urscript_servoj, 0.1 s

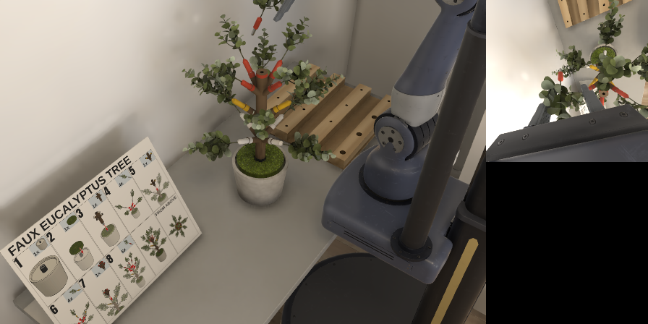R joints 9 -1 86 15 74 -100, 443 -5 508, 39 19 -90, -92 4 -39, 55. Torso joints 508. Base. Camera -218 965 1173, 43 -56 -71, -80 -60 -1
servoj([0.1601, -0.0215, 1.4955, 0.2617, 1.2996, -1.7519])
rq_move(127)
set_torso([0.508])
set_base([0.000, 0.000, 0.0000])

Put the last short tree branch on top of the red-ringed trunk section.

servoj([0.0196, 0.0218, 1.3997, 0.2577, 1.5400, -1.6488])
rq_move(148)
set_base([0.000, 0.000, 0.0003])
